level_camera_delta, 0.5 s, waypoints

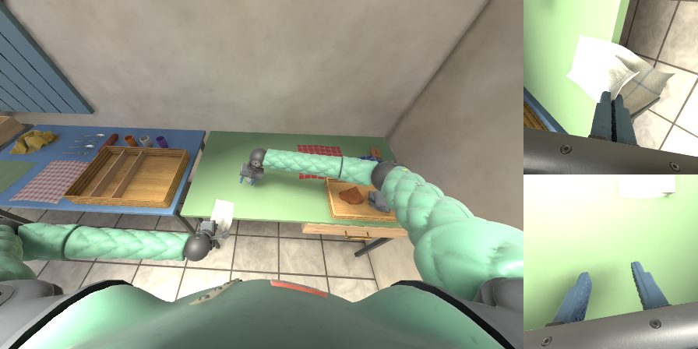R -79 773 544, -33 94 2, -94 -33 5, 50. L -214 789 300, 4 77 64, -4 64 -77, 2. Base. Head 0 52. Camera 1667, 0 79 61, 100 0 0

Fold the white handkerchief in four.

R500500500 L500490513479500502498 B500500500 E501500
